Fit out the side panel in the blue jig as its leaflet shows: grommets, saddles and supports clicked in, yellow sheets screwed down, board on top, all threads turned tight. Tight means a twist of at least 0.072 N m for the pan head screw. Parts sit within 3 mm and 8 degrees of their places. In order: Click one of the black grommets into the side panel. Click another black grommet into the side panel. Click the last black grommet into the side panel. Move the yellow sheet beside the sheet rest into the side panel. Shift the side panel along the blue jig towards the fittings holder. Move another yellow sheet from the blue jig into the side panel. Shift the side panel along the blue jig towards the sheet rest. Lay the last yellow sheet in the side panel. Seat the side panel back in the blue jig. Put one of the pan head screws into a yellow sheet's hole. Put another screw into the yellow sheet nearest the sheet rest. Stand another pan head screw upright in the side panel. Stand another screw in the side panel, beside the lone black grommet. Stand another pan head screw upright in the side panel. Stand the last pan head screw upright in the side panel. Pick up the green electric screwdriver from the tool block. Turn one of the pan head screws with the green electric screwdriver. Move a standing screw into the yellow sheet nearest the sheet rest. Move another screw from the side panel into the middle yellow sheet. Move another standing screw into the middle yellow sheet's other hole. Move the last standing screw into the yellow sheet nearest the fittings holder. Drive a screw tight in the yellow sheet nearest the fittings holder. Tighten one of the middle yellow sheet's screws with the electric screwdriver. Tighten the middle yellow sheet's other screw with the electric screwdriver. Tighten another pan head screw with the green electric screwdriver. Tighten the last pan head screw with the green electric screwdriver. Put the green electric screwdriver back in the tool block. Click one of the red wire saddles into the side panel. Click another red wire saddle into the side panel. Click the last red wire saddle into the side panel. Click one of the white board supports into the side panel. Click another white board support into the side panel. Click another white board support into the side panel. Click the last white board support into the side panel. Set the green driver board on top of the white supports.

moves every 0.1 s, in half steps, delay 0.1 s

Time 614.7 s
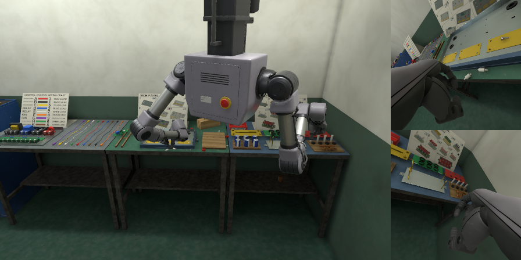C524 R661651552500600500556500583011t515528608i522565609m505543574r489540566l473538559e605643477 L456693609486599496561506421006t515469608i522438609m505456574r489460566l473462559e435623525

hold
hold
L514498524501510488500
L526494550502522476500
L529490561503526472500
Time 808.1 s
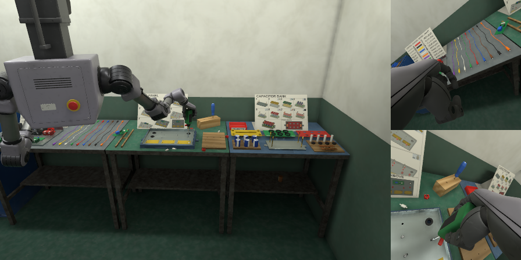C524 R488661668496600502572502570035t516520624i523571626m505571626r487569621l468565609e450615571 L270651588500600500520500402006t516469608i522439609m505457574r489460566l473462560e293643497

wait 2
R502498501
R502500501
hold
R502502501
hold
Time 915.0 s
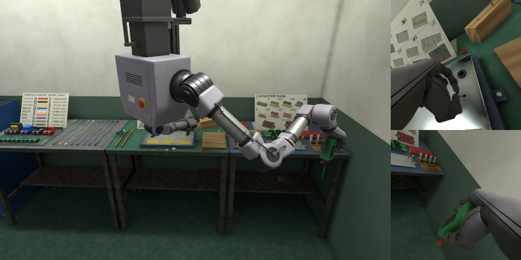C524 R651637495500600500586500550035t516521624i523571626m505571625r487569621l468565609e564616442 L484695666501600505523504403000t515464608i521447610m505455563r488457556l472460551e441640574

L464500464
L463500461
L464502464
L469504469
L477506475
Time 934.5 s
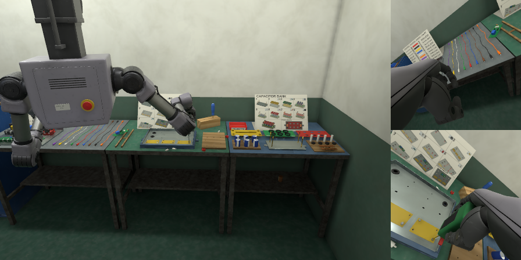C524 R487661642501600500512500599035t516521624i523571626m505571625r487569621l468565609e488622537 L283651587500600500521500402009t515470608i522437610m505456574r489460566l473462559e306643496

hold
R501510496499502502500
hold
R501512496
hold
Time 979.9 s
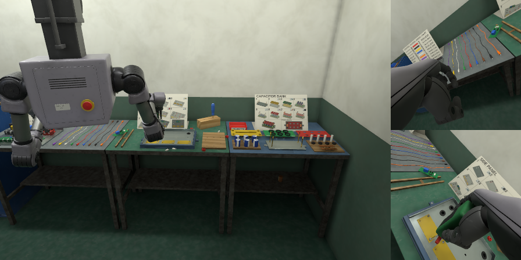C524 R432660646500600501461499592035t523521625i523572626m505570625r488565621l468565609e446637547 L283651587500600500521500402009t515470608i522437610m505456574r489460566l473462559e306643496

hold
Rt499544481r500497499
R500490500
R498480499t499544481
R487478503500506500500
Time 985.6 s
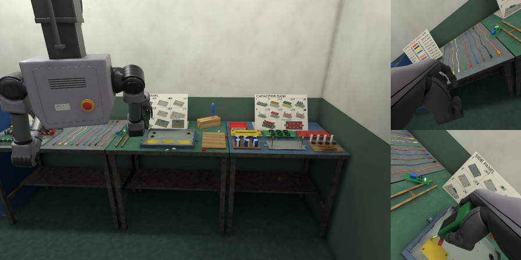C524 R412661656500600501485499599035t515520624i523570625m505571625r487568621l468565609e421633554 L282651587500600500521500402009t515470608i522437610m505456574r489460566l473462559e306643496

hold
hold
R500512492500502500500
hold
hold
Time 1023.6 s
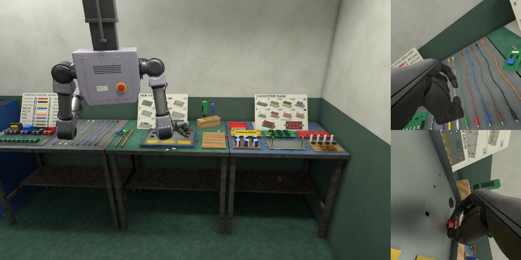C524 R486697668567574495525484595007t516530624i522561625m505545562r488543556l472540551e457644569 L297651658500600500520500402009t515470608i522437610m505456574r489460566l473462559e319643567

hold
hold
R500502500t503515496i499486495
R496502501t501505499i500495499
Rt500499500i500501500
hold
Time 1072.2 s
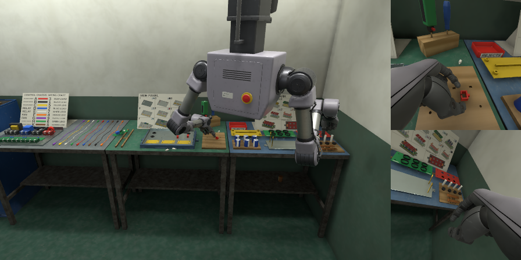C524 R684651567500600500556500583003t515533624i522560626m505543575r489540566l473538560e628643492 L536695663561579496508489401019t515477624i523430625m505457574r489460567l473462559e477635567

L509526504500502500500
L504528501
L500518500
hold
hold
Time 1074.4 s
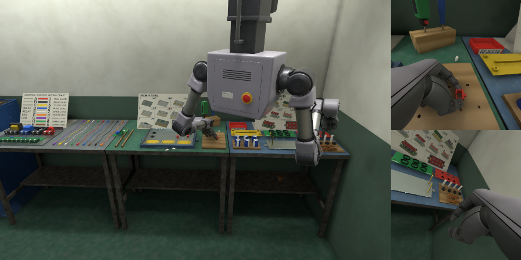C524 R684651567500600500556500583003t515533624i522560626m505543575r489540566l473538560e628643492 L539701665561579495507488401006t513469624i522439625m505457568r489460560l473462554e483638569

L502482501m500500497r500499498l500499498
L500468500
L500460500m500499498r500499498l500499498
L500474500
hold
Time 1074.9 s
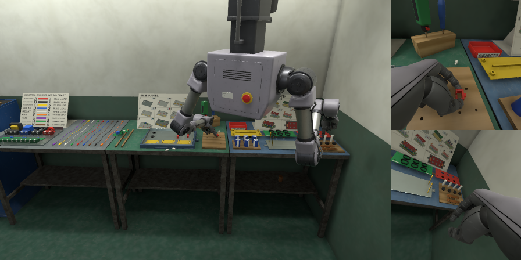C524 R684651567500600500556500583003t515533624i522560626m505543575r489540566l473538560e628643492 L539694665561579495507489401006t514469624i522439625m505456564r488458557l473461552e480637568

hold
hold
hold
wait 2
L498498499
hold
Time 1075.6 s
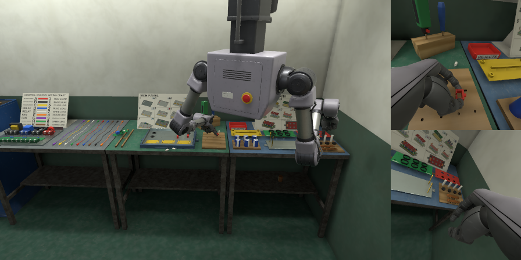C524 R684651567500600500556500583003t515533624i522560626m505543575r489540566l473538560e628643492 L539693665561579495507488401006t514469624i522439625m505456563r488458556l472461551e479636568

hold
L500502500
Lt506481494m500499499r500499500l500499500
L481488501500500508500
L446466502502500523500
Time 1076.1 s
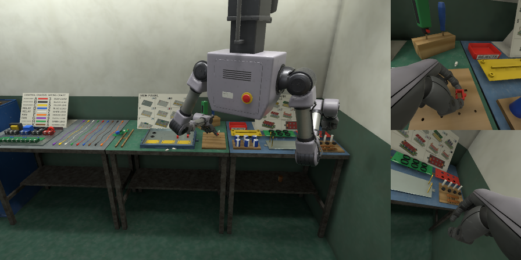C524 R684651567500600500556500583003t515533624i522560626m505543575r489540566l473538560e628643492 L538693665561579495507488401007t515469624i522439625m505455563r488457556l472460551e479636568

L419458502502498532500
L413464502503498536500
L417474501503500536500
L417478501503500536500
L415482502503500536500
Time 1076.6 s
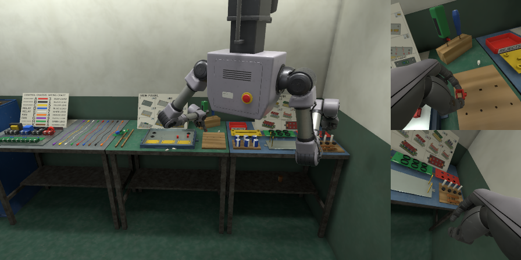C524 R684651567500600500556500583003t515533624i522560626m505543575r489540566l473538560e628643492 L516684665533594498511494401007t515469624i522439625m505455562r488457556l472460551e463626570

L415486502503500534500
L417488501503500534500
L417490501503498536500
L417494501503498536500
L417498501501500535500
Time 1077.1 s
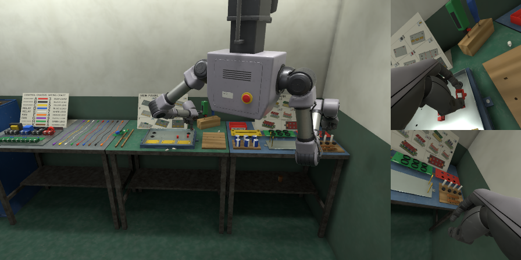C524 R684651567500600500556500583003t515533624i522560626m505543575r489540566l473538560e628643492 L491681666500600501512501401007t515469624i522439625m505455562r488457556l472460551e450613574

L415500500501500535500
L415504502503498536500
L415508500503498536500
L418510499503500536500
L417512501503500536500
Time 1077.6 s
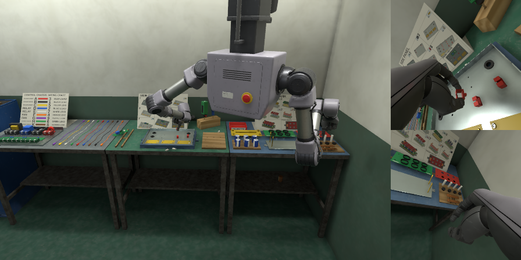C524 R684651567500600500556500583003t515533624i522560626m505543575r489540566l473538560e628643492 L466682666467594503512507401007t515469624i522439625m505455562r488457556l472460551e446607575

L417516501503498534500
L415524502505498536500
L417532503505500536500
L438542500503500528500
L463548499502500517500
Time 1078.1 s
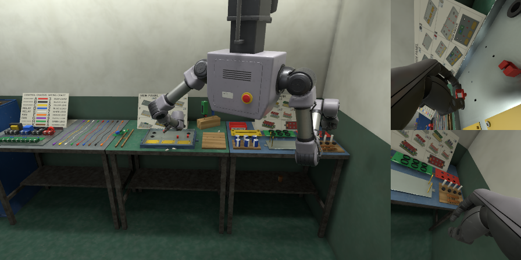C524 R684651567500600500556500583003t515533624i522560626m505543575r489540566l473538560e628643492 L441687667438578505509514401007t515469624i522439625m505455562r488457556l472460551e450613571

L485540500t503481494
hold
L500504500
hold
hold
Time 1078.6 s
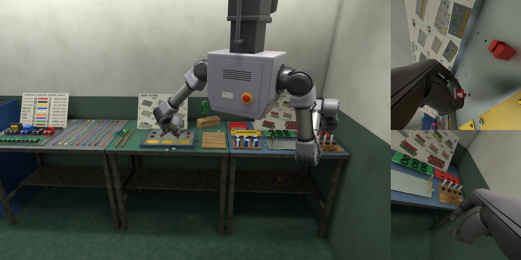C524 R684651567500600500556500583003t515533624i522560626m505543575r489540566l473538560e628643492 L438694667434575506508515401007t515469624i522439625m505455562r488457556l472460551e457620570

L500500500
hold
L500504500504496501500
L502508501506492502500
L504510499
L502508501502498501500
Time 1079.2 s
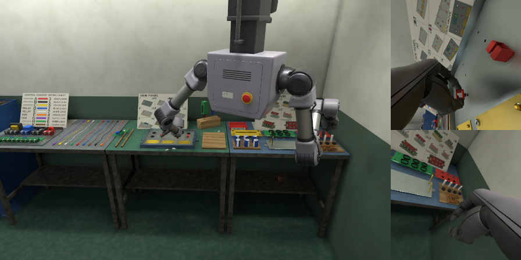C524 R684651567500600500556500583003t515533624i522560626m505543575r489540566l473538560e628643492 L438695667434575505511517402007t515469624i522439625m505455562r488457556l472460551e458622571

L498506501
hold
L498502499
L496502499
L498502499
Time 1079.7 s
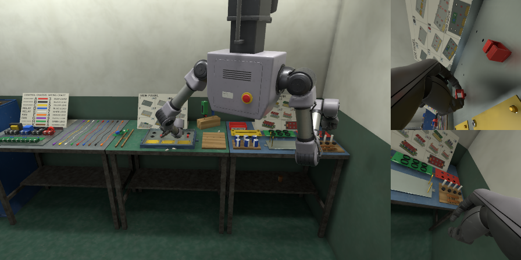C524 R684651567500600500556500583003t515533624i522560626m505543575r489540566l473538560e628643492 L438696667434575506512518402007t515469624i522439625m505455562r488457556l472460551e460623571

L500502500
hold
hold
hold
hold
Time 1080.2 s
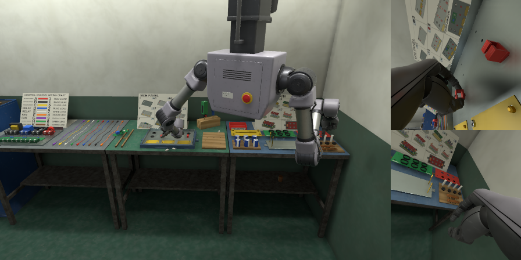C524 R684651567500600500556500583003t515533624i522560626m505543575r489540566l473538560e628643492 L438697667434575506512518402007t515469624i522439625m505455562r488457556l472460551e460624571

L500502500t502490498i499510497
L504504499t500501500i500501500
Li500499500
hold
Lt501500500i500499500
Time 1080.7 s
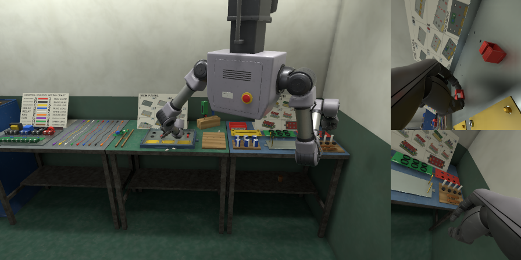C524 R684651567500600500556500583003t515533624i522560626m505543575r489540566l473538560e628643492 L439697667434575505512518402010t514471624i522437626m505455562r488457556l472460551e461624571

L500498500t500501500
L500492500t500505500i500495500m500500501
L500486500501498498500t500506500i500493499m500501505r500502504l500502504
L498480501500498492500t501504500i501495500m500501506r500501505l501503505
L496478501502498486500t501497500i500504500m500501510r500503510l501502508
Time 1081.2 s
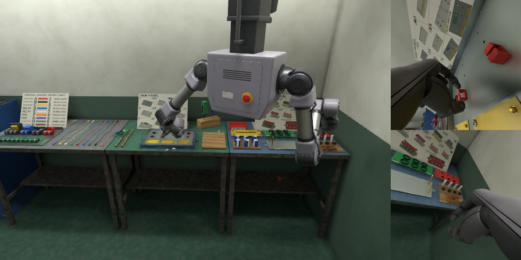C524 R684651567500600500556500583003t515533624i522560626m505543575r489540566l473538560e628643492 L439695667435576505513518402017t514476624i522431625m505456565r488458558l473461553e459623570

L494482500503496480500t501494500i500504500
L494490498503496474500t500494500i499506500l500500503
L496494499503496474500t500495500i500505500r500500501
L494496500504494476500t500496500i500505500
L496496501504494476500t500496500i500506500
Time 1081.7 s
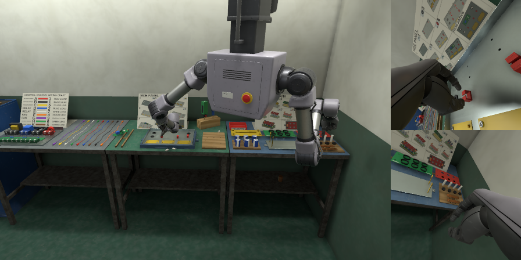C524 R684651567500600500556500583003t515533624i522560626m505543575r489540566l473538560e628643492 L438692667452587505520517404007t515469624i522438626m505456574r489460566l473462559e450613571

L494496498502496476500t500496500i500505500
L494496498502496476500t500496500i500504500
L494498500504496476500t500499499i500503499
L496500501504496476500t500493498i499509497m500500499r500500499l500500499
L494500498503496480500t500498500i500501500m500501500r500499500l500500501
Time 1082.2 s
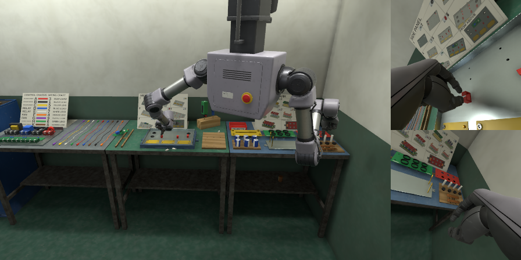C524 R684651567500600500556500583003t515533624i522560626m505543575r489540566l473538560e628643492 L437692667472596507528515405000t515464624i521445625m505456574r489460566l473462559e444604573

L496506499501498488500t500495499i499505498m500500499r500500499l500500499
L501514498t501489496i499510495m500500497r500500497l500500498
L503518497t499501501i500497501m500500501r500500501l500499500
L503516497l500500501
L501520496t501504502i500496502r500500502
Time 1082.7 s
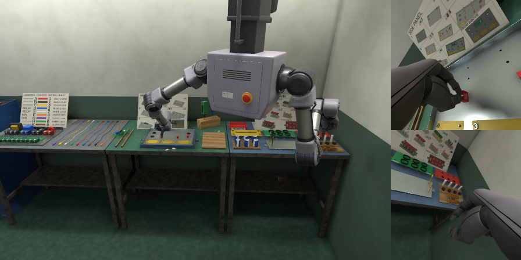C524 R684651567500600500556500583003t515533624i522560626m505543575r489540566l473538560e628643492 L437693666480598507530514406000t514459623i521450623m505456572r489460564l473462558e443603573

L502526492t502498499i500503498m500500499r500500499l500500499
Li500504498m500500497r500500497l500500497
hold
L500526492m500500497r500500497l500500498
Lm500500497r500500497l500499498
L500524492i500503499
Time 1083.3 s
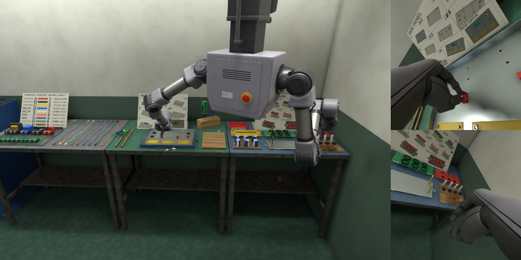C524 R683651568500600500556500583003t515533624i522560626m505543575r489540566l473538560e628643492 L438694667479598508530514406000t513460622i521447624m505457571r489460563l473462556e444604573

L500510494t503500501i500501500m500500501r500499500l500500501
L497496495t502504502i500496501m500500503r500500503l500501503
L497480497t502507502i501494501m500500505r500500505l500501504
L498470501t501508502
L497480503i500496501
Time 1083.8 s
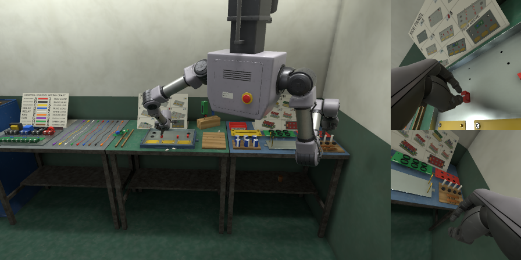C524 R684651567500600500556500583003t515533624i522560626m505543575r489540566l473538560e628643492 L437691666480598507530513406000t515464624i521443625m505457573r489460565l473462559e441600574

Lt500502500
L502500499
hold
hold
Lt500505501i501494501
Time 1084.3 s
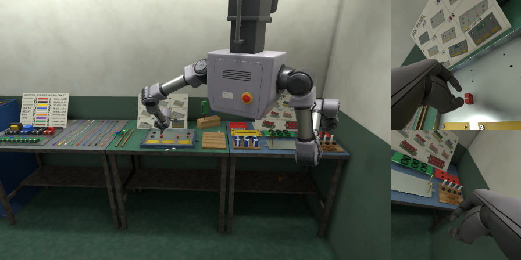C524 R684651567500600500556500583003t515533624i522560626m505543575r489540566l473538560e628643492 L437689667479598507530514406003t515467624i522440626m505457574r489460566l473462559e440596576

Lt499518503i502479503
Lt499533501i503465501
Lt500538498i503464498
Lt501528496i503476496
hold
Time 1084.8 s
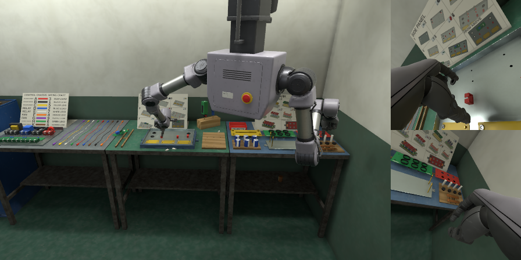C524 R684651567500600500556500583003t515533624i522560626m505543575r489540566l473538560e628643492 L437689667479598507530514406058t514503625i525402626m505457574r489460566l473462559e440596576

hold
hold
L498480499t500499501i500502501
L498464499
L499472502
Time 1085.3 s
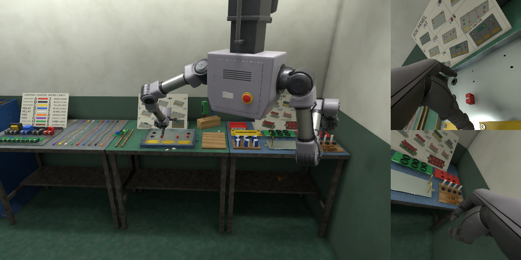C524 R684651567500600500556500583003t515533624i522560626m505543575r489540566l473538560e628643492 L437686666479598508530514406070t515512623i526396625m505457574r489460566l473462559e439593577

hold
L502502499
hold
hold
B508496500
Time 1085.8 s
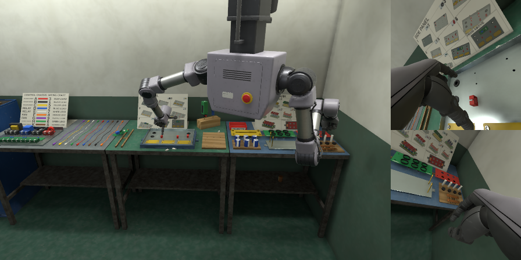C524 R684651567500600500556500583003t515533624i522560626m505543575r489540566l473538560e628643492 L437684666479598507530514406068t515510623i526397625m505457574r489460566l473462559e437586581

B521490501
B535483501
B544478501
B546476501
B542478501
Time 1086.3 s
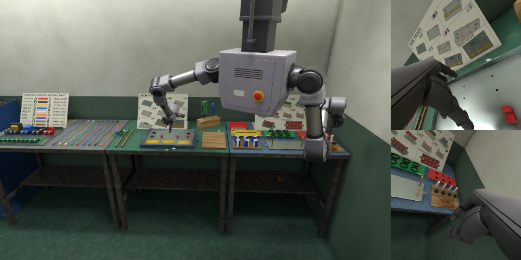C524 R697651575500600500556500583003t515533624i522560626m505543575r489540566l473538560e641643500 L450684674480598508530514406068t515510623i526397625m505457574r489460566l473462559e450586588

B534482500
B522489500
hold
hold
hold
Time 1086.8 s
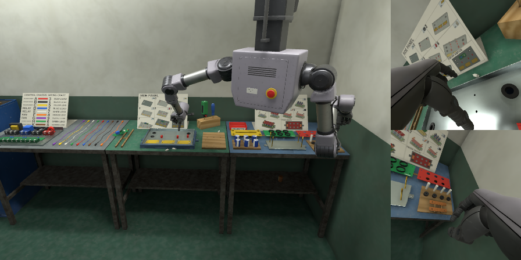C524 R713651584500600500556500583003t515533624i522560626m505543575r489540566l473538560e657643509 L465684682479598507530514406068t515510623i526397625m505457574r489460566l473462559e466586597

hold
hold
hold
hold
hold
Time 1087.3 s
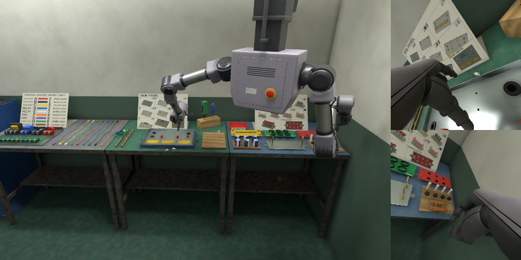C524 R712651584500600500556500583003t515533624i522560626m505543575r489540566l473538560e656643508 L464684682479598507530514406068t515510623i526397625m505457574r489460566l473462559e465586596

L543500509503484495500t500498501i500501500
L586500518505470489500t500494501i500505500
L607502520505466489500t499491501i499508501
L604502521505464489500t499490500i499509500
L604504521505464487500t500490497i499510498
